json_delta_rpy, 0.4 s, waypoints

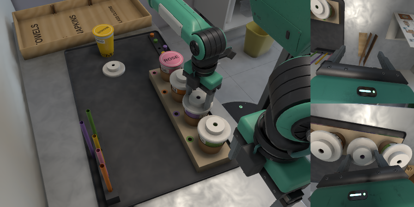R 448 104 900, 0 0 -100, -31 95 0, 69. L 548 452 1097, 0 -1 -100, 1 100 -1, 99. Camera 764 570 1516, -22 -61 -76, -94 35 -1

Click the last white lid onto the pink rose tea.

{"right": {"position": {"x": 12.0, "y": -23.7, "z": 28.6}, "rotation": {"roll": 0.1, "pitch": -0.2, "yaw": -1.9}}, "left": {"position": {"x": 0.0, "y": 0.1, "z": -0.2}}}
